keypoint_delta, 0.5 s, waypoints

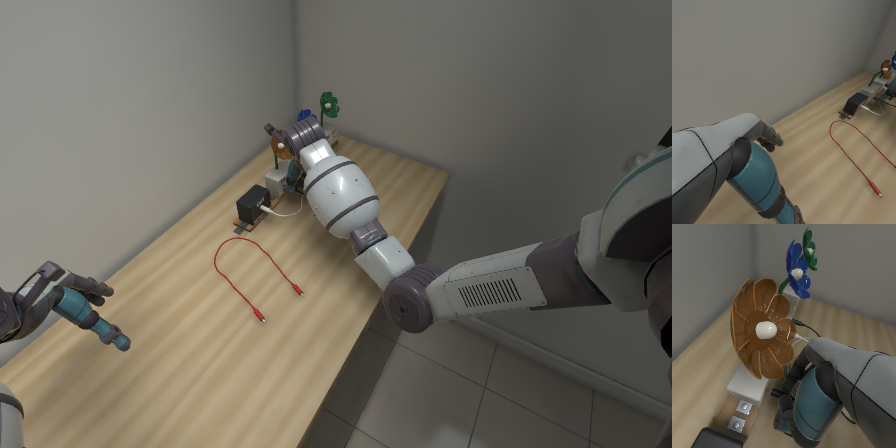R -92 751 853, -37 92 -12, 50 30 81, 0, tips 25 43 133, 27 68 136, 9 56 78. L -371 616 353, 45 88 13, 61 -20 -77, 119, tips 22 14 152, 30 -130 154, 6 -130 154. Base. Camera 795, 3 72 69, 100 -4 0

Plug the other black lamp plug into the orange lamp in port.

R494500502499500500499500500t502509496i502490494m500500500 L500500500
